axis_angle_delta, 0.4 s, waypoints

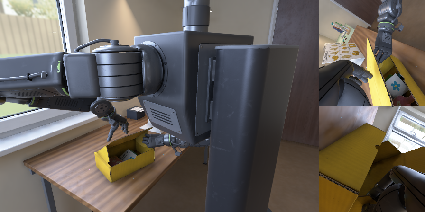R 428 -109 103, 96 -4 -28, 7 99 8, 0, tips 12 29 104, 18 39 105, 3 41 105, -11 43 102, -23 42 92. L 388 64 213, 27 6 -96, -19 98 0, 79, tips 13 7 104, 18 -85 105, 4 -85 105, -11 -86 102, -23 -84 88. Base. Camera -259 385 552, 73 -62 -29, -65 -76 -1

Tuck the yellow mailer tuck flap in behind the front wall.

right position: 0.0 0.0 0.0; rotation: 0.83 0.15 0.53 0.1; thumb: 0.3 1.2 -0.4; index: -0.1 -0.5 -0.2; middle: 0.0 -0.2 -0.1; ring: 0.0 -0.1 0.0; little: 0.0 -0.1 -0.1
left position: -1.4 -2.5 -0.7; rotation: -0.25 -0.37 -0.89 0.9; thumb: 0.0 0.1 0.0; index: 0.0 0.1 0.0; middle: 0.0 0.0 0.0; ring: 0.0 0.0 0.0; little: 0.0 -0.1 0.0
base: 0.0 0.0 0.0
